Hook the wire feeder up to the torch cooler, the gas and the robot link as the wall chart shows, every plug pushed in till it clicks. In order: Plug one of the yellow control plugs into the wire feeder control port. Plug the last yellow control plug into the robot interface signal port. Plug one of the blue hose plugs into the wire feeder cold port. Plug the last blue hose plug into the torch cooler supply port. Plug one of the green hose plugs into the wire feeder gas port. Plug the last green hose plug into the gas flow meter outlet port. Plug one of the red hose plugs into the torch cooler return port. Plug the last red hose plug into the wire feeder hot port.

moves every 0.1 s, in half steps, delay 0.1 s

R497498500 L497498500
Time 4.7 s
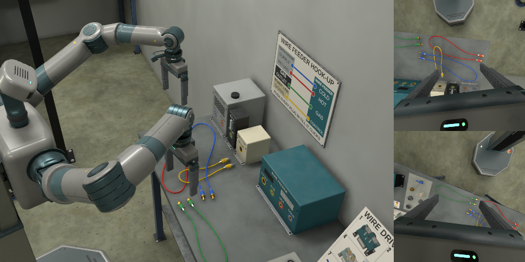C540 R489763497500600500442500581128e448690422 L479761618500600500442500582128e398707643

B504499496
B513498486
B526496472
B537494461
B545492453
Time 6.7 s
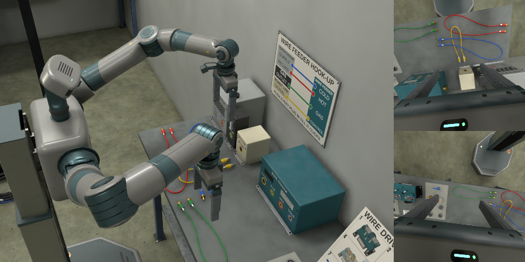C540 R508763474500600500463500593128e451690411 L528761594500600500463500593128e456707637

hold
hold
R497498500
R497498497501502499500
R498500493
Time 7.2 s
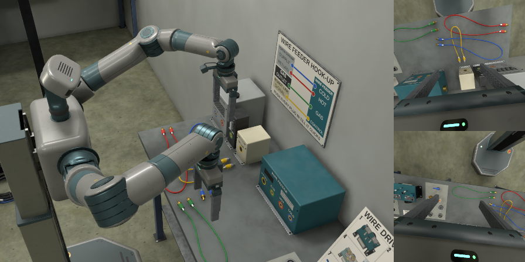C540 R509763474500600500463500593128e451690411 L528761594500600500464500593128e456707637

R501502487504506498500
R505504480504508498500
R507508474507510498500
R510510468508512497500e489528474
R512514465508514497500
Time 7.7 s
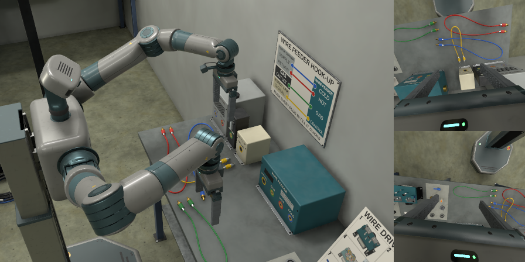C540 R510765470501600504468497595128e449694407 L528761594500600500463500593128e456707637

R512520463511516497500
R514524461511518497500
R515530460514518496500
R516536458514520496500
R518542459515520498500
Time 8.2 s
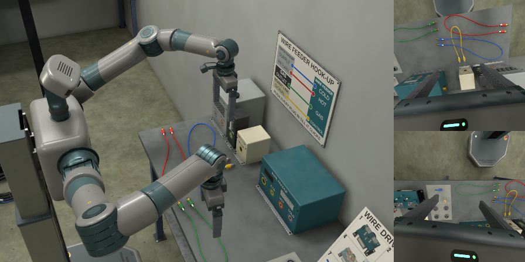C540 R514770462504599513480488597128e446705399 L528761594500600500463500593128e456707637

R519550464517520499500
R521556471517518499500
R523564478518518500500e503592467
R525568487518516500500e510598471
R527574497518516500500e519608476
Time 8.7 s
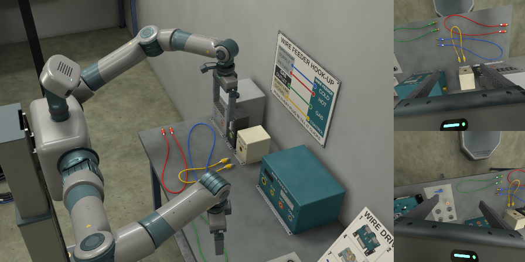C540 R518782456506597525492476597128e444721391 L528761594500600500463500593128e456707637

R529578510517512502500e527614482
R530582524516510503500e541618491
R535584539516508503500e550620499
R537584555516506503500e559616510
R539582570516502503500
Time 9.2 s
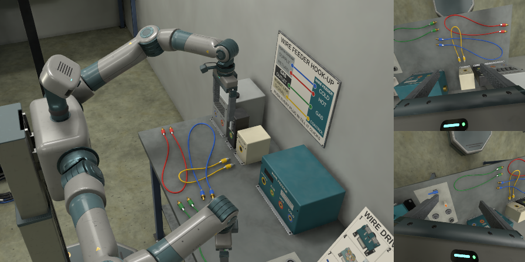C540 R524796461506594534499466594128e451742389 L528761594500600500464500593128e456707638

R538576583513498504500e574606532 Le503504494
R540570596511496502500e580600540
R541564607508494500500e589584551
R541558618506492500500e595574562
R540550625503488497500e597560569
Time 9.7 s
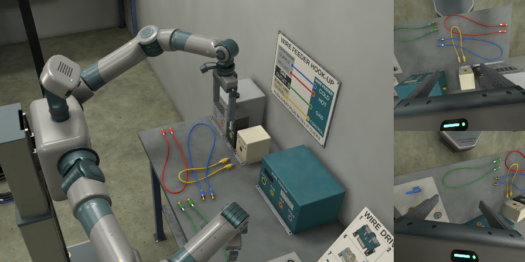C540 R533812480503591542497458591128e465760396 L528761594500600500463500593128e455707637

R538540631501488496500e599546576
R536532633498486493500e597532580
R534522633497484492500e599524590
R532512631492484490500e597508593
R531506630491484489500e593494594
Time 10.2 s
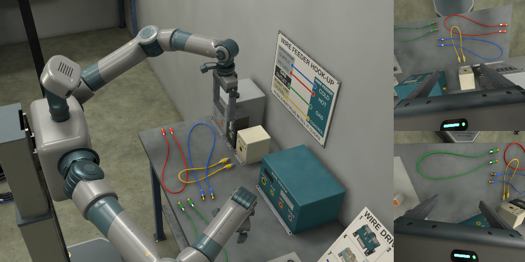C540 R540817503502591541487460591128e484766411 L528761594500600500463500593128e455707637

R528498625488484486500e587482595
R527492619488484484500e581470595
R525486609486484482500e574464594
R525482601485484481500e568454594
R523478594485486481500e560452589
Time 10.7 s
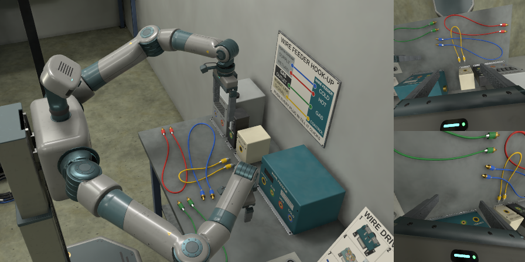C540 R546817525507594533474469592128e499761429 L528761594500600500463500593128e455707637

R523476585483486480500e554446589 Le505504494
R522474577485488478500e548446584
R522472568485488478500e539442579 Le503504497
R521470560485490478500e532442572
R520470553486492479500e528446568
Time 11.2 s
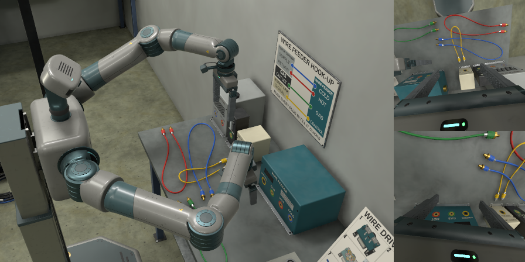C540 R551812540518596523463485591128e508750444 L528761594500600500463500593128e455706637

R521470546486492482500e521448560
R516470539488494484500e519452560
R517474532488494484500e514456550
R514476526489496485500e511462545
R511478521492496488500e507468534
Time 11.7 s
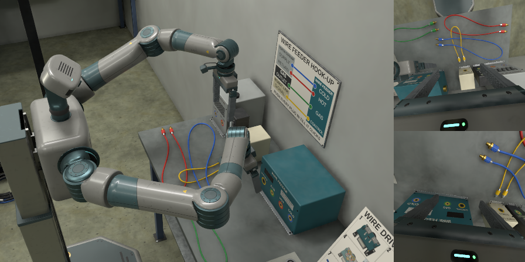C540 R555808547526595517458495591128e511741454 L528761594500600500463500593128e455706637

R508480515494498489500e506478527
R505486512e504484520
hold
hold
hold
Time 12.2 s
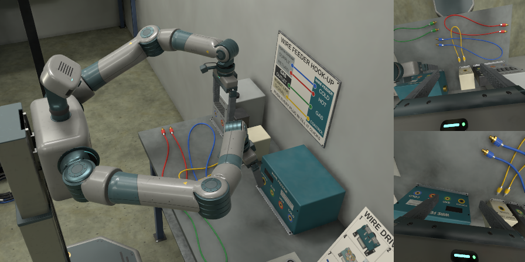C540 R556806549531594515457500590128e512737457 L528761594500600500463500593128e455706637

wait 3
R496494502
hold
R494494503
hold
hold
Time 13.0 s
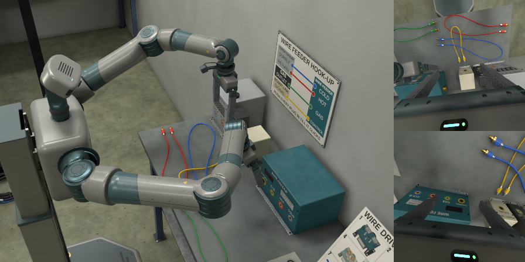C540 R556805549531594515457500590128e512737457 L528761594500600500463500593128e455706637

R497498500
R497498500
R497498500500500500460 L496498502500500500460
R492502512500500500460 L491506513500496497460
R486508528499500499460 L484516529501490496460
R474518555499498499460 L473534557505476488460
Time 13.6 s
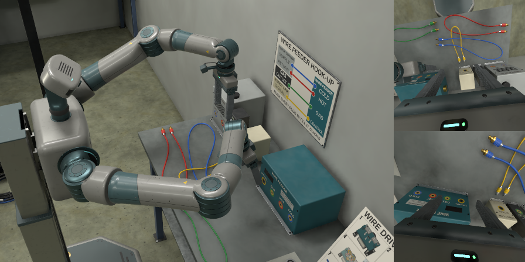C540 R555806550531594515457499590083e512737458 L528762595501600500462500593071e455707639

R465528584499498499460 L463548580509462484461
R455538610500500500476e522516598 L455560597514448478500
R447544627500500500500e522516619 L450566606517438475500
R443550635 L450568609521432473500
R442552636 L449570610523430475500
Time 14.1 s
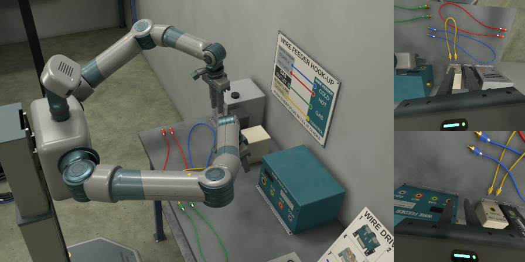C540 R549812567531594514457500590030e516739476 L521772610511599510438499578032e444706656

R444548630 L447570609523436478500
R448544620 L450568606520444483500e465504544
R455536600 L455560594516458488500
R464528578 L463548577
R476518551e496514555 L473534551
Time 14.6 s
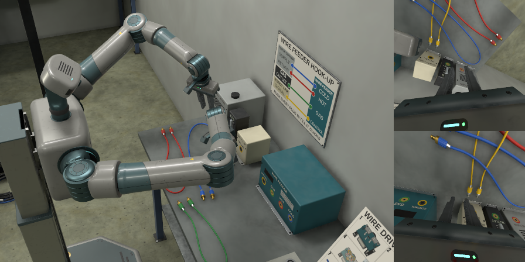C540 R540821590531594514457501590030e516745498 L513785630516594528413500550032e437706666

R486508530e496504534 L483520531
L491508513
hold
hold
hold
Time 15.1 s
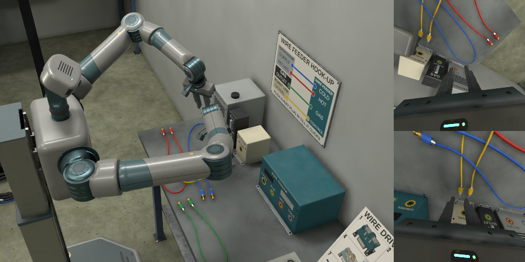C540 R537823596531594514457500590030e516745502 L510789636516594530412500547032e435707668

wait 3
R500500497 L497496497
hold
hold
R498498496
L497498497
hold
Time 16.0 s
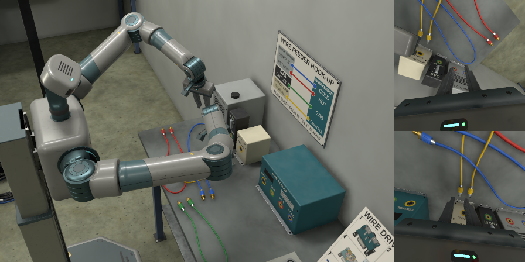C540 R537823595531594515457500590030e516745502 L510788636516594530412500547032e435707668

hold
R499514499
R499532499
R497554497
R496566499500498500500
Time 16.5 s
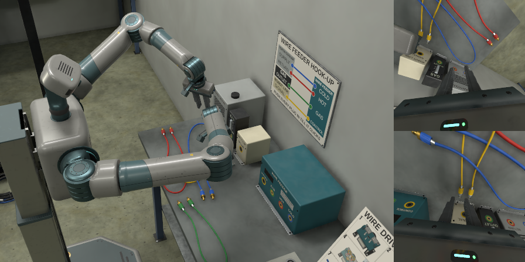C540 R538827595531594515457500590030e516747502 L510788636516594530412500547032e435707668

R494570497
R497566497
R497556497
R499544499e499528507
R499532499e498518509
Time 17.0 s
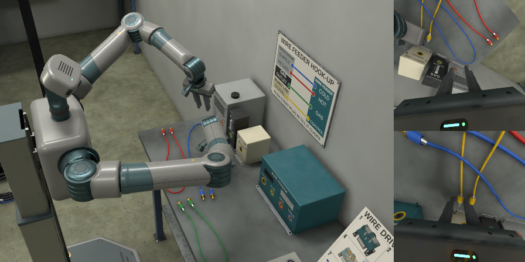C540 R537839595530594515456500590030e516755502 L510788636516594530412500547032e435707668

R499520499
R499510499
hold
hold
R499500499
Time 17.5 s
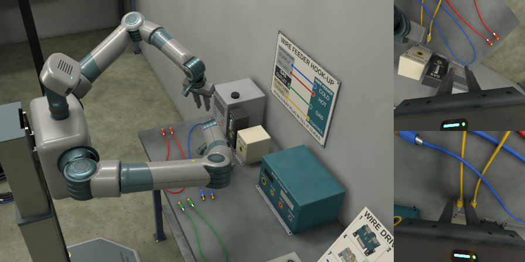C540 R537842595531594515456500590030e516756503 L510788636516594530412500547032e435706668

R499500499500500500470
hold
hold
hold
hold
hold
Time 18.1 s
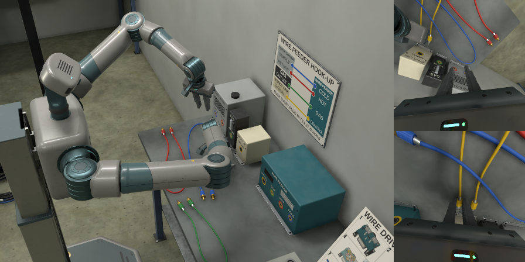C540 R537842595531594515456500590017e516756503 L510788636516594530412500547032e435706668

R499492499
R499476499
R500448494
R499414486
R502400462500502500500
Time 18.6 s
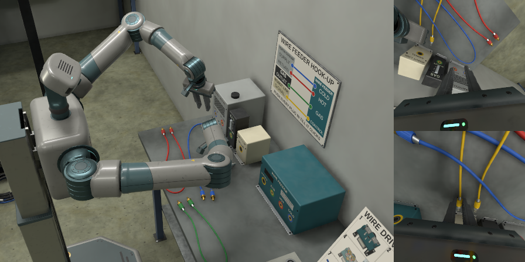C540 R537838595531594515456500590017e516753501 L510788636516594530412500547032e435706668

R509402425500504500500e505440429
R516426390499506501500e503450401
R526454364499508501500e500466378
R535480354497508503500
R548500352497508503500
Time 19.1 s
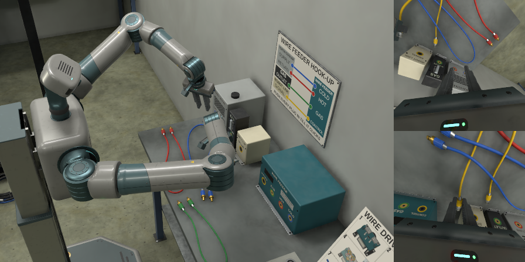C540 R540823579531594514459500591017e517744483 L510788636516594530412500547032e435707668

R560514365497508503500
R572524387499506501500e488516411
R572528420
R568526454
R553520480499502499500
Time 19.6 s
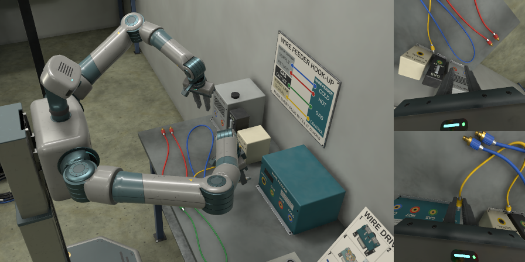C540 R552827556530595512462500593017e515747466 L510788635516594530412500547032e435707668

R534512495
hold
R506500500
hold
hold
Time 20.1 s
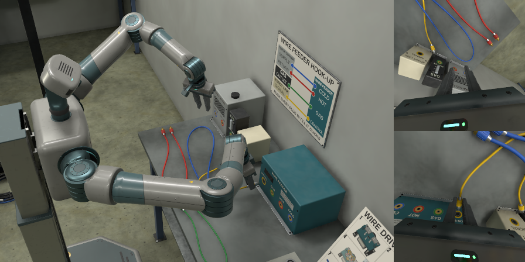C540 R558829555531595511463501593017e515748467 L510788635516594530412500547032e435707668

hold
hold
hold
R503498506500500503500 L510510492500500500497
R509498511499500504500 L526526483
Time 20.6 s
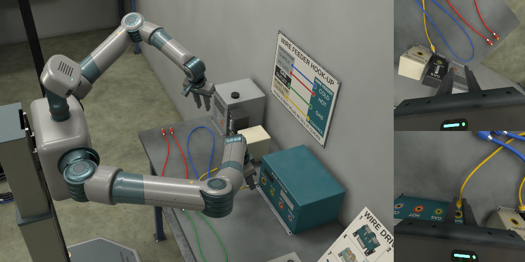C540 R558829555531595511463501593017e515748467 L510788635516594530412500547032e435707668

R512498514 L551550468500502500500
R515498511 L573572455500504500500
R516498509499500501500 L591590442500506500500
R519498509 L602598435
R522496509 L602598435501506499500e590576412
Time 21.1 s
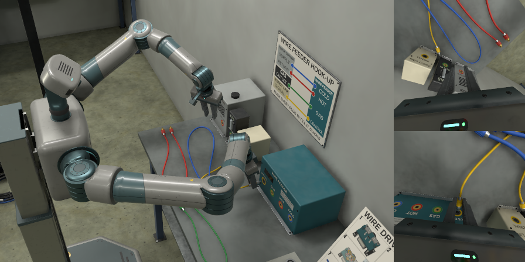C540 R561829557528595511463501593017e516748470 L522800628516594530412499548029e448717658

R523496510 L596592439500506497500
R527496511 L578578449
R526496513 L560560460
R530498514 L538538475
R530498514 L522522488
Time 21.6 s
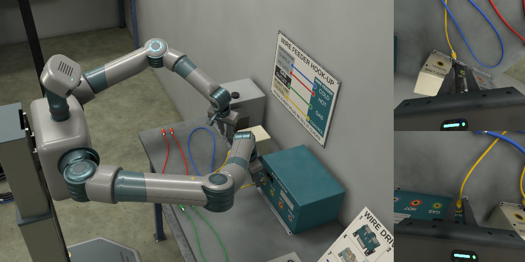C540 R566829559527596510463501593017e516749474 L538816618517594530414499551029e460728645

R527500511
L504504498
R512498505
R506498503
R504498501
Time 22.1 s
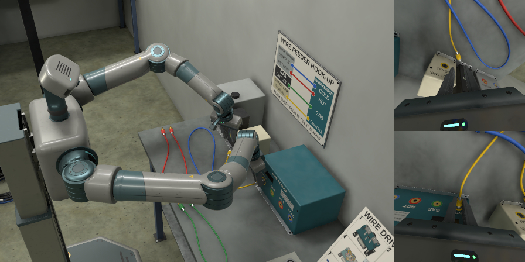C540 R567829559527596510463501593017e516750475 L540817617517594529414500551029e461730644

hold
hold
hold
hold
hold
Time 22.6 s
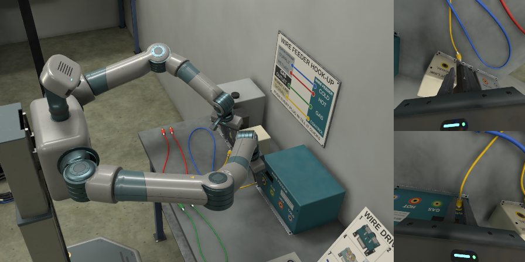C540 R567829559527596510463501593017e516749475 L540817617518594529414500551029e461729644

hold
L497500503
L499500504
hold
hold
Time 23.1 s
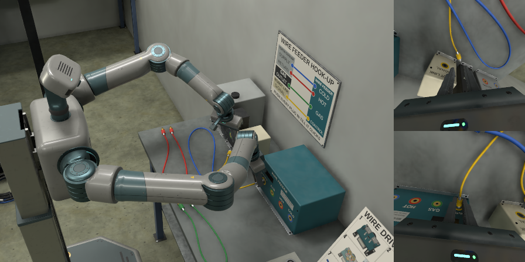C540 R567829559527596510463501593017e516749475 L540818617518594529414500551029e461729644

hold
hold
R506498503501500499515 L499524501500510500509
L497552503500520500500
L496582504500530500500
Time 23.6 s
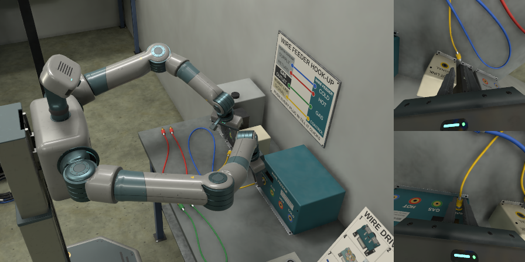C540 R568829559528596511463500593032e516750475 L540820617518594529416500554038e461731645

R494494500 L496594504500534500500
R489476498 L494590503500528500500
R481456494e498476493 L496578502
R460428485499500504500e495454482 L497562500
R435410476496500510500 L497546500
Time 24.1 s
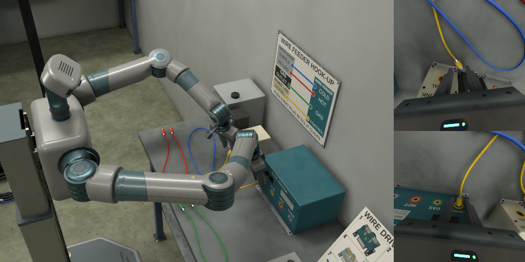C540 R566824559528595511463500593032e516746473 L540837618522594526425500567038e461740647

R406414464494500516500 L497532500
R387432458491500519500 L497520500
R390456457492500517500 L497512500
R408472465 L497506500499500499462
R438484476
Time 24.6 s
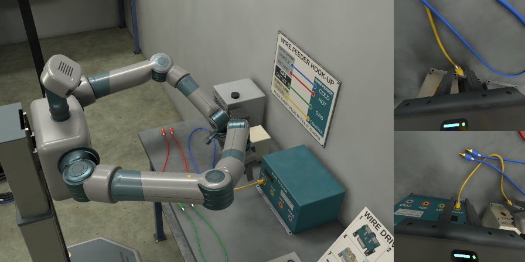C540 R550812552520598507463500593032e514739465 L540841618523594526426500567038e462743647

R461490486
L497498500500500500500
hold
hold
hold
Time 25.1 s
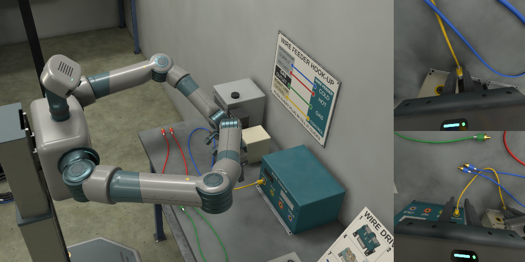C540 R544811550517598507463500593032e513738463 L540842618523594525426500567018e462743647

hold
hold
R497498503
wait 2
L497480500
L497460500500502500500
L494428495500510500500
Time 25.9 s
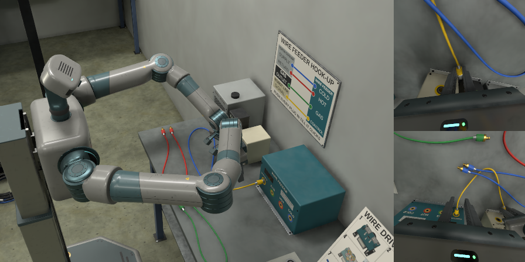C540 R544811550517598507463500593032e513738463 L540840617523594525426500567018e462742647

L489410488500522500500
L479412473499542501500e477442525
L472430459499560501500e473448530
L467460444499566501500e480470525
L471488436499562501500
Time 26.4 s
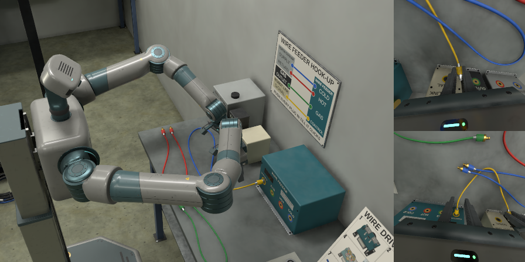C540 R543811550517598507463500593032e513738463 L537827613527594519442500582017e457732652

L489510450499544501500
L511522470
L519520488
L517512496
hold
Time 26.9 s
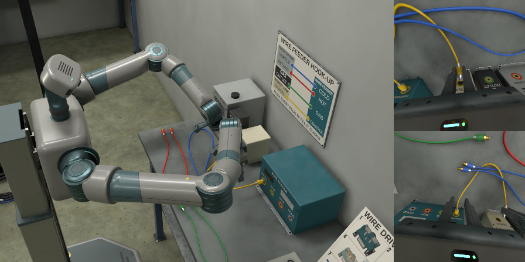C540 R544811550517598507463500593032e513738463 L537828606530595512463500593017e458734652

L501500501
hold
hold
hold
L499498501499500507500
L499498501495500514500
